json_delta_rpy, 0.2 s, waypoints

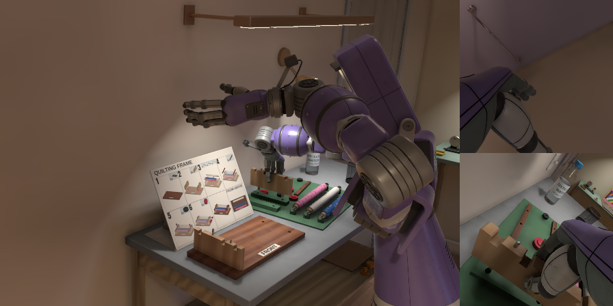R 537 -540 104, -1 0 -100, -13 -99 0, 12, tips 16 32 124, 21 60 126, 4 59 125, -12 58 122. L 407 301 590, 96 -27 0, -26 -93 28, 96, tips 15 12 123, 21 -106 124, 4 -106 125, -13 -107 122. Base. Camera -84 1256 805, 39 -87 -30, -90 -42 4

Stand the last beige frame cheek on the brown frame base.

{"right": {"position": {"x": -1.9, "y": 4.1, "z": 17.6}, "rotation": {"roll": 4.9, "pitch": 3.4, "yaw": 8.1}, "grip": 0.00, "thumb": {"thumb_x": -0.4, "thumb_y": 18.6, "thumb_z": -6.5}, "index": {"index_x": -0.2, "index_y": -9.6, "index_z": -3.6}, "middle": {"middle_x": 0.2, "middle_y": -5.0, "middle_z": -2.0}, "ring": {"ring_x": -0.2, "ring_y": -2.3, "ring_z": -0.2}}, "left": {"position": {"x": -0.2, "y": 0.2, "z": 0.2}}, "base": {"forward": -0.1, "left": -0.1, "turn_left": 0.0}}
